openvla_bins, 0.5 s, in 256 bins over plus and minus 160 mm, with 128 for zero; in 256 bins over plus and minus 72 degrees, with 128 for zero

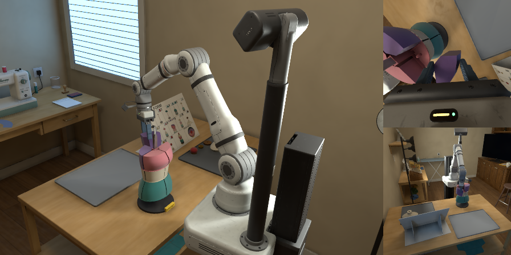R -207 36 1556, 7 97 25, -44 -19 88, 58. Base. Camera 977, 4 -91 -42

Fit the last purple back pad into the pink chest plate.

152 127 83 115 84 118 119 128 128 128
